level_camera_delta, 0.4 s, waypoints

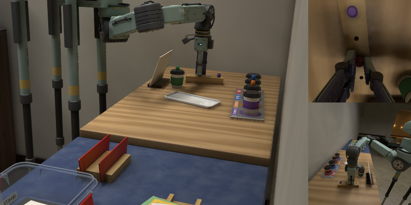R 208 392 1703, 0 100 0, -29 0 -96, 13. Base. Camera 445, 1 30 95, 100 -3 0

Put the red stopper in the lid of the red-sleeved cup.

R502473499500500500495 B500500500
